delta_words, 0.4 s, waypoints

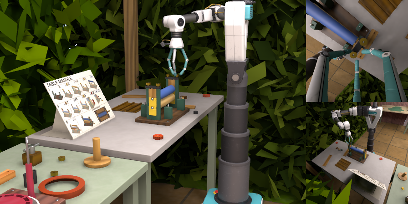R 131 413 2400, 0 100 0, 29 0 96, 38, tips 0 -27 200, 21 12 199, -22 13 200. Base. Camera 634, 0 24 97, 100 1 0

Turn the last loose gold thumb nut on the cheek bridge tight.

R right 23 down 1 away 23 tipaway 0 close 1t500503499i500500500m501500500 B500500500
